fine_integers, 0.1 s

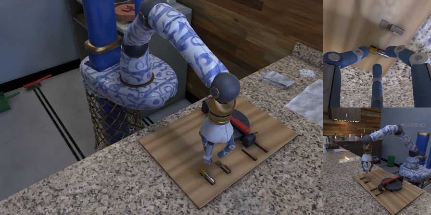R 596 -180 935, 1 0 -100, 96 -28 1, 32, tips 0 -24 147, 21 12 147, -20 12 147. Base. Camera 842 -675 1583, -51 55 -66, 73 68 1
59606,-18029,93530,25139,18761,109,3209,0,-2426,14693,2078,1248,14689,-2040,1193,14676,0,0,0

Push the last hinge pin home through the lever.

59256,-20149,91103,24032,20153,-24,3262,0,-2436,14692,2050,1242,14679,-2037,1258,14677,-10,-14,0
